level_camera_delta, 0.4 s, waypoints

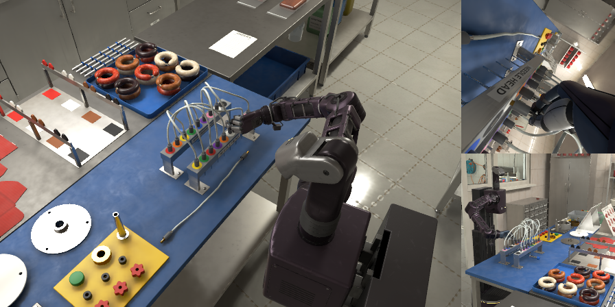R -2 930 1013, -86 24 45, -47 0 -88, 0, tips 13 37 104, 21 47 106, 5 42 105, -8 35 48, -18 35 43. Base. Camera 1077, 0 73 68, 100 0 0

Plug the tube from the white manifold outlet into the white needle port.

R502513502500500500501t502516494i497489496m499494497r499501499l500500500 B500500500
